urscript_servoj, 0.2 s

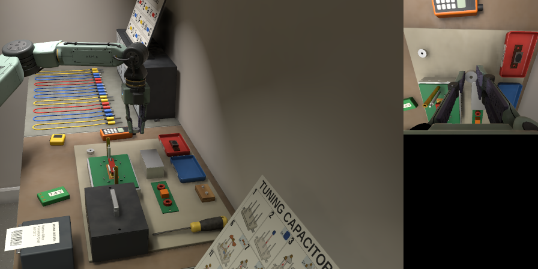R joints -71 103 83 96 -103 -95 62, 709 190 116, 0 0 -100, 100 2 0, 23. Torso joints 618. Base. Camera 473 -1078 750, 31 84 -45, 95 -31 7
servoj([-1.2401, 1.7956, 1.4511, 1.6801, -1.8055, -1.6605, 1.0889])
rq_move(207)
set_torso([0.618])
set_base([0.000, 0.000, 0.0000])

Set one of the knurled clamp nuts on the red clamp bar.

servoj([-1.2460, 1.8603, 1.4169, 1.6815, -1.8742, -1.6845, 0.8422])
rq_move(227)
